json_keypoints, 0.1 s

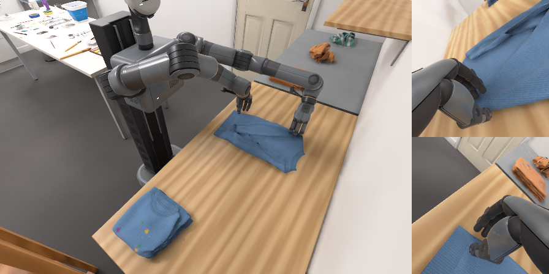R 411 234 31, 0 -8 -100, -7 99 -8, 21, tips 17 28 123, 25 66 125, 6 65 125, -14 66 121. L 698 219 32, 0 -10 -100, -9 99 -10, 26, tips 17 -25 123, 25 -68 124, 6 -68 124, -14 -68 121. Camera 719 -584 733, -38 57 -73, 85 53 -3
{"right": {"points": [410.6, 243.1, 150.6, 411.9, 213.5, 32.6, 409.3, 254.2, 29.4], "thumb": [17.2, 28.1, 123.5], "index": [25.2, 65.6, 124.9], "middle": [5.6, 65.5, 124.9], "ring": [-14.3, 66.1, 120.6]}, "left": {"points": [698.0, 230.8, 151.7, 696.4, 242.2, 30.0, 700.3, 196.1, 34.5], "thumb": [16.9, -25.1, 123.4], "index": [25.5, -68.2, 124.4], "middle": [5.6, -68.0, 124.5], "ring": [-14.5, -68.3, 121.4]}}

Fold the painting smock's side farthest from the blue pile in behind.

{"right": {"points": [410.6, 243.1, 142.2, 412.1, 213.2, 24.2, 409.2, 254.3, 21.0], "thumb": [17.3, 27.8, 123.6], "index": [25.0, 65.8, 125.0], "middle": [5.6, 65.4, 124.9], "ring": [-14.4, 66.0, 120.6]}, "left": {"points": [697.4, 230.2, 143.7, 695.8, 241.9, 22.0, 699.8, 195.5, 26.5], "thumb": [16.9, -24.7, 123.1], "index": [25.5, -67.3, 124.6], "middle": [5.6, -68.4, 124.4], "ring": [-14.6, -68.4, 121.5]}}
